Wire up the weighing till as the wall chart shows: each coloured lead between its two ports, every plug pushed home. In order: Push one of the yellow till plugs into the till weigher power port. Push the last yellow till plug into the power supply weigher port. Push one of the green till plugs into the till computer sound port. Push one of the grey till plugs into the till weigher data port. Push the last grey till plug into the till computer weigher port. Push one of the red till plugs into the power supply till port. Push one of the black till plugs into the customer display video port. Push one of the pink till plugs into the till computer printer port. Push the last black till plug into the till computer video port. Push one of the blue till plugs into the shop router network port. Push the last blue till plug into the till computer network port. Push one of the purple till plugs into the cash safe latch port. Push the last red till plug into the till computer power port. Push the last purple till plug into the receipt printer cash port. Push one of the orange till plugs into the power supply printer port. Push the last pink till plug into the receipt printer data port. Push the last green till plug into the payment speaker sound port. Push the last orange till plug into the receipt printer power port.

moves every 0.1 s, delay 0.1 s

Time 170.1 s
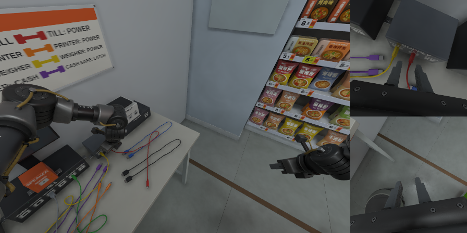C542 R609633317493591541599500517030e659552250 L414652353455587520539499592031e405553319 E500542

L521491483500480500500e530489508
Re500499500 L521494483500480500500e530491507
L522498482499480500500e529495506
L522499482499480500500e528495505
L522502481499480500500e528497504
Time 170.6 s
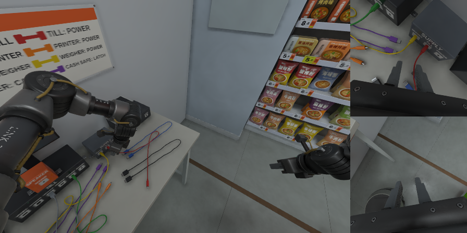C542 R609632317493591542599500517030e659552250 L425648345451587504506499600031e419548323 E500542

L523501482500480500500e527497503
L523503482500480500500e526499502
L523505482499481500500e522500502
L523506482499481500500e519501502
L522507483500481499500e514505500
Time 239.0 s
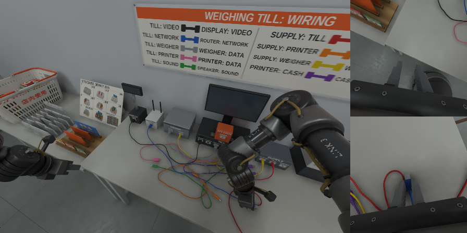C542 R585665289546586479458500409014e591561321 L396632316507591541598500483030e345549253 E500542

hold
R499501501
R497502503500500500481
R496503503
R497503502500500501500
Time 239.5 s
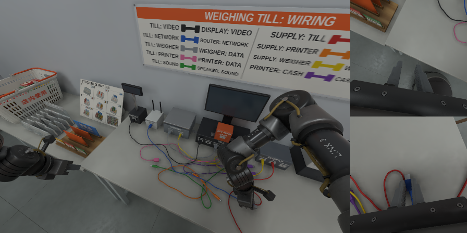C542 R584665289546586478458500409014e590561321 L396632316507591541598500483030e344549253 E500542

hold
hold
hold
hold
hold
R499495501
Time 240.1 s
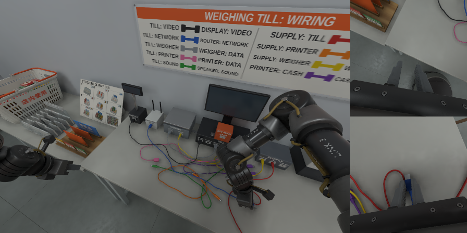C542 R584665290546586478458500409014e590561321 L396632316507591541598500483030e345549253 E500542

R499485501501499501500
R501471502500495500500
R503461503500489500500
R507452508500484500500
R511448514500481500500e502448497
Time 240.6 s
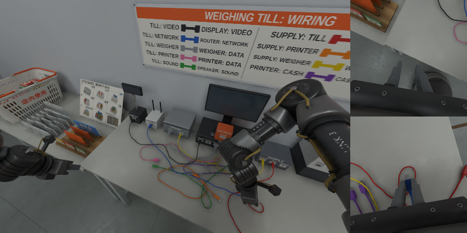C542 R584653291547587484467500406014e591553322 L396632316507591541598500483030e344549252 E500542

R519449522499480499500
R525456529499479499500e515446487
R531469536500479499500e523455484
R532480543501479500500e527468482
R516493548500480500500
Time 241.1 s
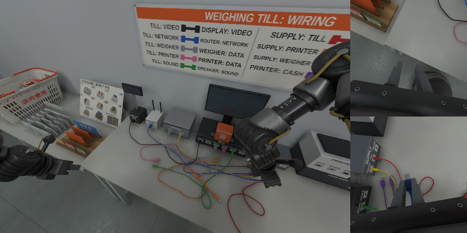C542 R595632304550587500501500400014e597528317 L396632316507591541598500483030e345549253 E500542

R496502550500479500500
R472509544501479500500
R455513535501478500500
R446515528501479500500
R445517525500479500500e451515515
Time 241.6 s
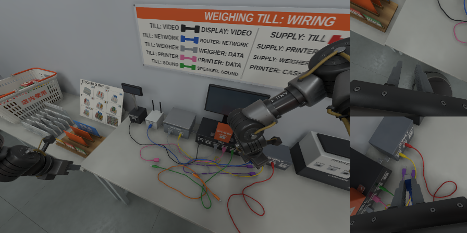C542 R589634323547587516532500405014e594527317 L396632316507591541598500483030e344549252 E500542

R446518524500479500500
R446519524500479501500
R446519523501479501500
R447520523501479501500
R448523525500478501500
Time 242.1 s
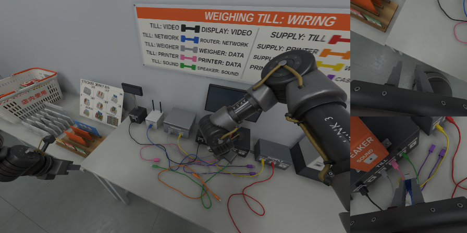C542 R560643337538587533566499425014e573536323 L396632316507591541598500483030e344549252 E500542

R454526527500479501500
R469527527501479501500e499532503
R485525526501479501500e521535502 Le499501500
R498520520501482501500e534530501
R503513514500486501500e532522498
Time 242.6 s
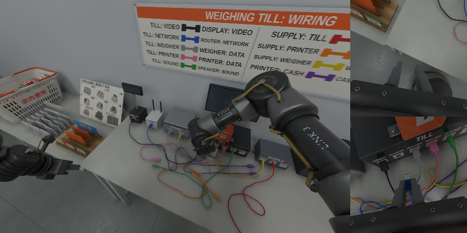C542 R544655349524587544588499452014e567548324 L396632316507591541598500483030e345548252 E500542

R503506507500492500500e520512499
hold
R499500501
hold
hold
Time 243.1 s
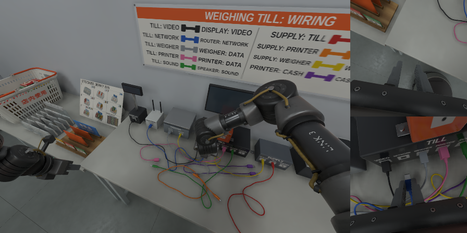C542 R545658352520587546592500461014e575555324 L396632316507591541598500483030e345548253 E500542

hold
hold
R500491499 Le500496501
R499481498
R498470493500504500500
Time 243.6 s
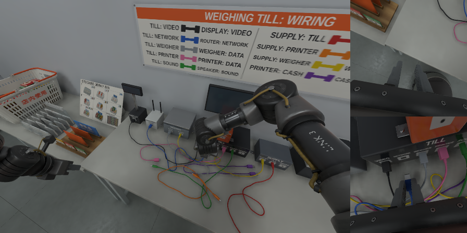C542 R545658352520587546592500461014e575555324 L396632316507591541598500483030e345549253 E500542

R497468483500508500500
R500474470500513500500e478477501
R507486458500516500500e466472499
R519494454500517499500e471477499
R530498454499517499500e484490498
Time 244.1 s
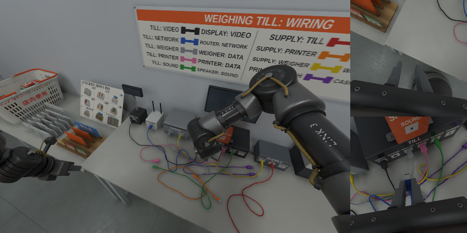C542 R545646339526587542584501445014e568544324 L396634316507591541598500483030e345548253 E500542

R536501457499518499500e492496499
R538509458499518500500e493500500
R533519464500518500500e492515501
R526530471500517499500e497530502
R516538481499515499500e499538502
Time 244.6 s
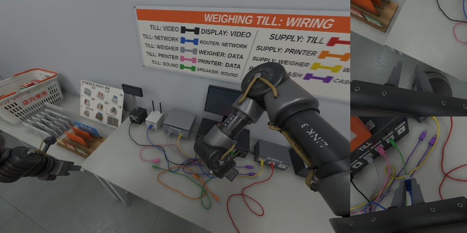C542 R561651320538587533564501424014e563543324 L396634316507591541598500483030e344549253 E500542

R508538491499511500500
R502532497500507500500
R501523499500503500512e506525499
R500512500e506515499
Re504507499
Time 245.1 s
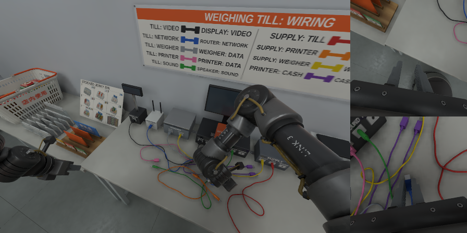C542 R564665316543587526553500415014e563558324 L396633316507591541598500483030e345549253 E500542

hold
hold
hold
hold
R500495500
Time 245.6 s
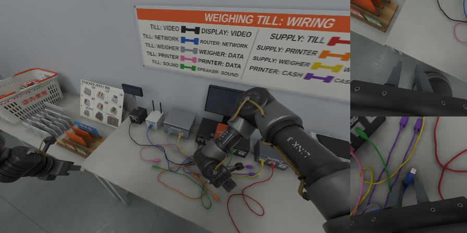C542 R564666316542587526553500415026e564560324 L396634316507591541598500483030e345549253 E500542

R500489500
R501482499500504500500
R501477498500509500500
R501473498500515500500
R499473499500517500500
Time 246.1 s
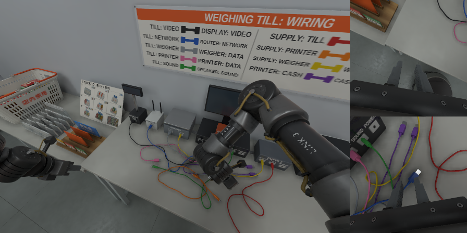C542 R565660316544587524549500413026e565555325 L396633316507591541598500483030e345549253 E500542

R497480501500519500500
R493490502500519500500
R492503503500519500500
R492513502500518499500
R493515501500516500500
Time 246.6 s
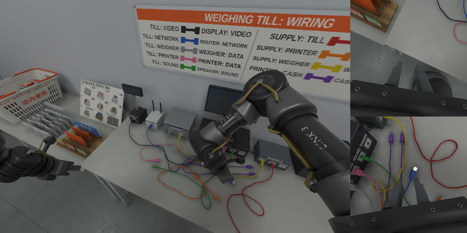C542 R562653317549587508516500401026e566548325 L396633316507591541598500483030e345549253 E500542

R495512501500512500500
R498506501500507500500
hold
R500500499
hold
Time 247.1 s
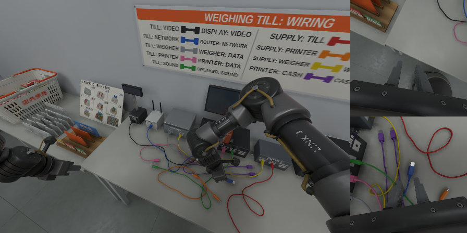C542 R560657317550586501502500400026e565553325 L396633316507591541598500483030e345549253 E500542

hold
R501500500500503503500
R503501499500507506500e518495501
R505501499500511509500
R506501498501513510500
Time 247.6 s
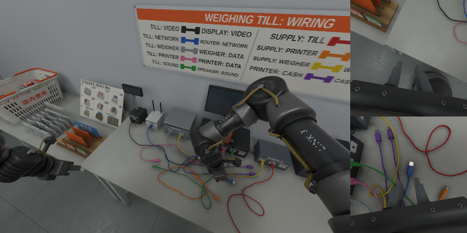C542 R561658317546589498496500400026e568552325 L396634316507591541598500483030e345549253 E500542

R506500498501513511500
R506500498502513511500
R506501499502513511500
R505501499503513510500
R504501500502511509500e535503492
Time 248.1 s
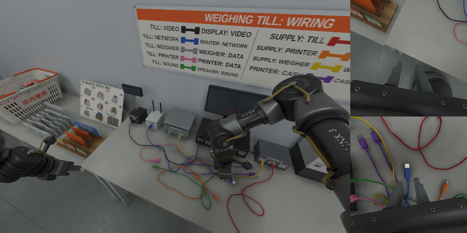C542 R564658316530595493476500403026e587550322 L396634316507591541598500483030e345549253 E500542

R503500499502509507500e531509491
R502500500501506504500
hold
R500500500
hold
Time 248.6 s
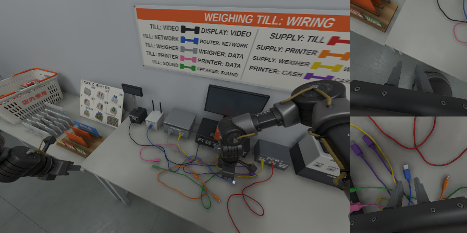C542 R565658316519598492463500407026e598552319 L396633316507591541598500483030e344549253 E500542

hold
R504501498501500502491
R508503497502500504500
R513505495502500505500
R516506494502499506500
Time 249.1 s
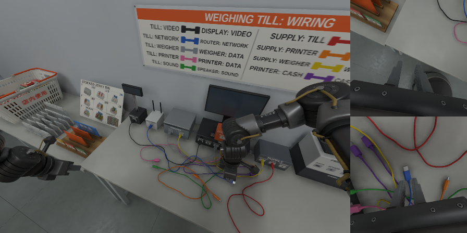C542 R567659315516598494463500407017e602553318 L396633316507591541598500483030e345549253 E500542

R518509493503500507500e538513480
R517512493503500507500e538517478
R513515495502500506500e529518481
R507516498502500504500e518517487
R502514500501500502500e509514493
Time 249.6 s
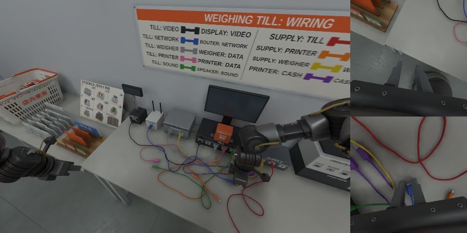C542 R574665312506600497464500407017e617559310 L396634316507591541598500483030e344549253 E500542

R500511500e502509498
hold
hold
hold
R500500500500500500483
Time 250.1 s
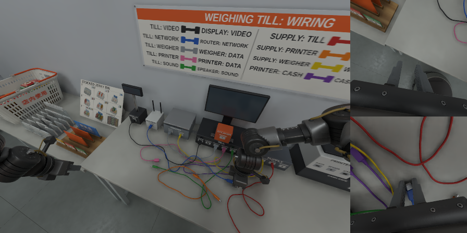C542 R574668312505600498464500407017e620562308 L396633316507591541598500483030e345549253 E500542

hold
hold
hold
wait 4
R500500499500500500510
hold
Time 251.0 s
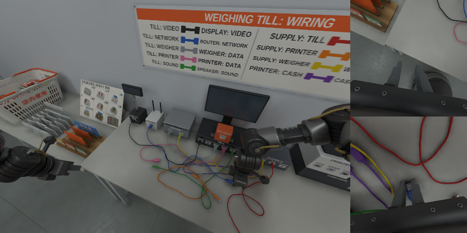C542 R574668312505600498464500407013e619562308 L396633316507591541598500483030e345549253 E500542

hold
R502500499
R502500499500500500477
hold
hold
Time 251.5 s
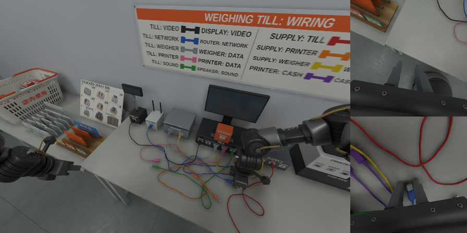C542 R574668312505600498464500407020e620562308 L396633316507591541598500483030e345549253 E500542

hold
hold
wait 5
R500500500500500500513
hold
hold
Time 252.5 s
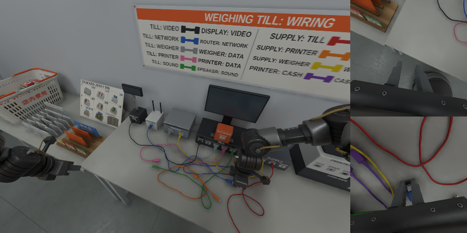C542 R574668312505600498464500407013e620562308 L396633316507591541598500483030e345549253 E500542

hold
R500497500
R501493500
R499487501
R497483502
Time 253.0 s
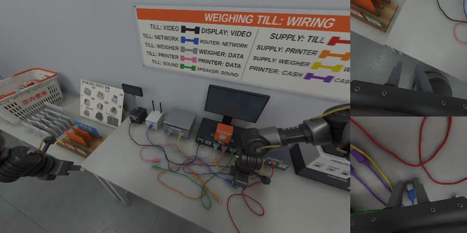C542 R575667312505600498464500407026e620562307 L396633316507591541598500483030e345549253 E500542

R492482503
R488485504
R487489505
R489493504
R493496503
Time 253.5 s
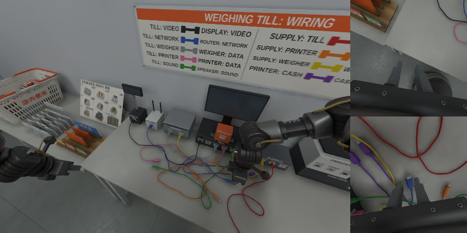C542 R571659314505600498464500407026e618557310 L396633316507591541598500483030e345549253 E500542

hold
hold
hold
R500501499502500496497
R499501498504500492500
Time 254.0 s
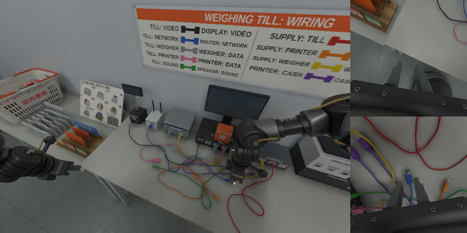C542 R569658314505600498464500407026e616556311 L396633316507591541598500483030e345549253 E500542

R497502497505501487500
R496502497506502484500e448500524
R496502497507502483500e436498524
R497501497508502483500e430496521
R497502497508503483500e427497517
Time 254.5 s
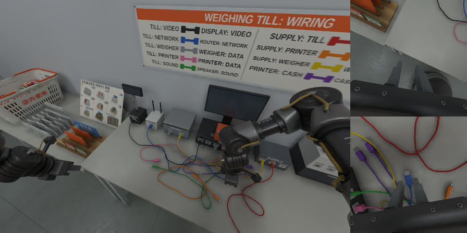C542 R568659313523597505463513408023e597557320 L396633316507591541598500483030e345549253 E500542

R498502497507504483500e427503510
R499504499507505483500e428504505
R500505500507505484500e435507500
R501505502507505486500e443508496
R502506503505504489500e457507495
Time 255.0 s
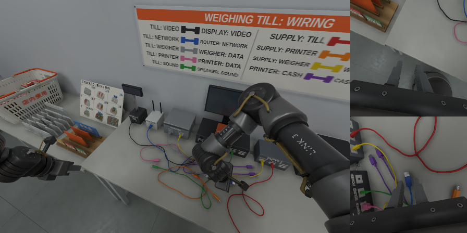C542 R567661312552584515465537414023e563558324 L396634316507591541598500483030e345549253 E500542

R502506504503502494500e475505496
R502507503
R502505502
R501504501
hold
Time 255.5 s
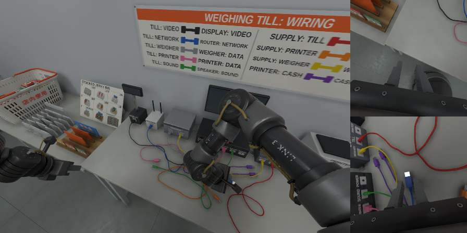C542 R568664314561578517466545417023e551561323 L396634316507591541598500483030e345549253 E500542

hold
hold
R501500500500500500493
R501500500
hold
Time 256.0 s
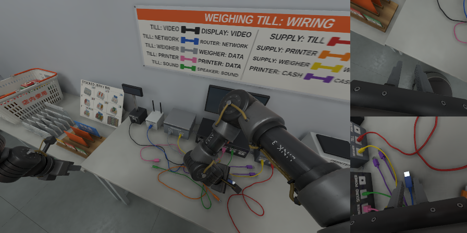C542 R568665314561578517466545417016e551561323 L396634316507591541598500483030e345549253 E500542

hold
R500500500497500501500
R501502501491500503500
R501503502486500505500
R501504502483500507500
R500503502483500508500e536495503
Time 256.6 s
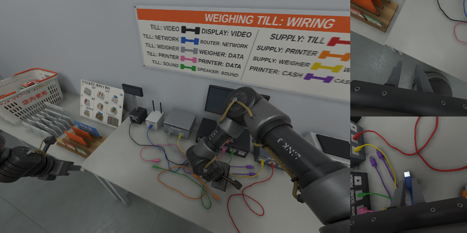C542 R568665314558581509465535413016e557559324 L396634316507591541598500483030e345549253 E500542

R500502501483500508500
R500502500484500507500e530503500
R500502500485500506500
R500503500489500505500
hold
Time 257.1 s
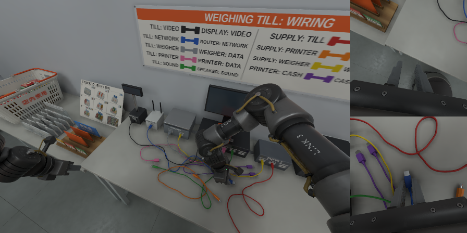C542 R568666315548587485462505408016e571558324 L396633316507591541598500483030e345549253 E500542

R500500500
hold
R500499500500500500484
hold
hold
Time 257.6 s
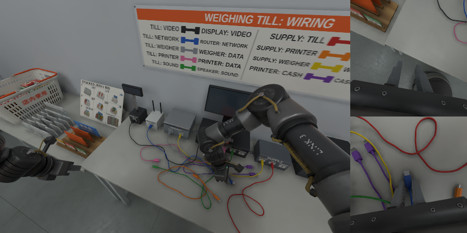C542 R568667315546587481462500407016e573558324 L396634316507591541598500483030e345549253 E500542

hold
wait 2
R501497500
R501493500
R501487500500495499500
R500483501500490499500
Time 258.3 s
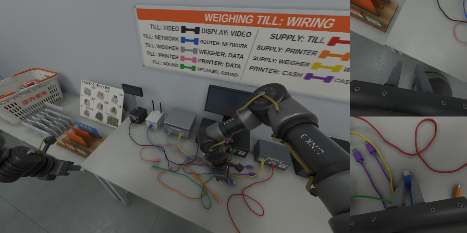C542 R568666315546587481462500407014e573557324 L396634316507591541598500483030e345549253 E500542

R499478502500485500500e492477501
R499476505500482500500
R498477509500480500500
R496480514500480500500
R493485520500480500500
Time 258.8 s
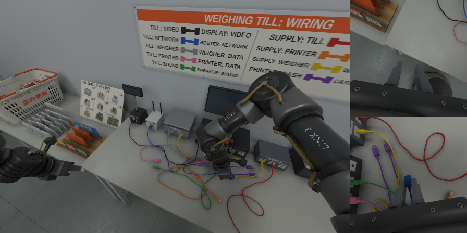C542 R568656317549587493487500401014e570548325 L396634316507591541598500483030e345549253 E500542

R490490523500480499500
R486495523500479499500
R484498522500479500500
R481500521500480500500
R480501520501480500500
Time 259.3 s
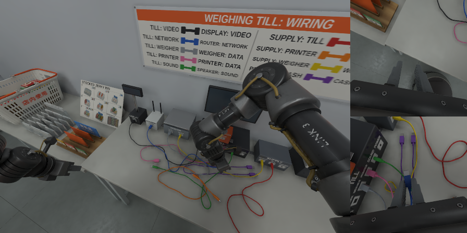C542 R563652326550586509518500402014e563543324 L396634316507591541598500483030e345549253 E500542

R479502519501480501500
R479502518500479501500e496505500
R479503518500480500500
R480504518500480500500
R480505519501480501500e498506500
